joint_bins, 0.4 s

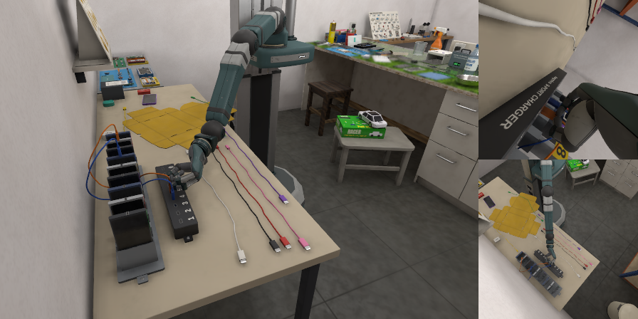R joints 49 91 45 -34 -83, 586 -652 69, 5 -97 -23, 100 6 -3, 0, tips 17 38 106, 19 56 107, 7 42 70. Torso joints 685. Base. Camera 1286 -773 556, -77 38 -51, 44 90 0

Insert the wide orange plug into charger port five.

128 128 128 128 128 23 128 126 127 128 129 128 128 129 129 128 128 128 128
